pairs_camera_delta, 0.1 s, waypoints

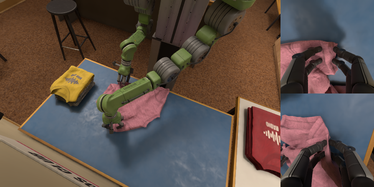R -115 -64 935, -19 76 62, 36 -54 76, 0, tips 18 -6 148, 18 10 147, -18 6 148, -18 -10 147. L -151 178 800, -7 54 84, -99 3 -10, 27, tips 18 22 146, 18 -21 146, -18 -21 146, -18 21 145. Base. Camera 1615, 6 -53 -85

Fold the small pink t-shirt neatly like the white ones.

R: position x=+1 y=+0 z=-1 rotation rx=+0.8 ry=+0.1 rz=+0.1 grip=-1 thumb thumb_x=+0 thumb_y=+30 thumb_z=-19 index index_x=+0 index_y=-41 index_z=-28 middle middle_x=+0 middle_y=-40 middle_z=-29 ring ring_x=+0 ring_y=+39 ring_z=-26 | L: position x=+2 y=+1 z=+5 rotation rx=+0.7 ry=+0.4 rz=+0.4 grip=+10 thumb thumb_x=+0 thumb_y=+5 thumb_z=+2 index index_x=+0 index_y=-6 index_z=+2 middle middle_x=+0 middle_y=-6 middle_z=+2 ring ring_x=+0 ring_y=+6 ring_z=+2 | base forward=+0 left=+0 turn_left=+0.0
